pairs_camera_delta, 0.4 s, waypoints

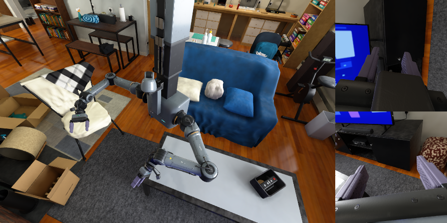R -648 137 1056, 18 90 -39, -98 12 -18, 94. L -205 468 925, -61 79 -5, 31 30 90, 46. Base. Camera 1310, 5 -67 -74

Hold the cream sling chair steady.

R: position x=+0 y=-1 z=+0 rotation rx=+0.1 ry=-0.1 rz=+0.0 | L: position x=+0 y=-1 z=+1 | base forward=+36 left=-74 turn_left=-14.4
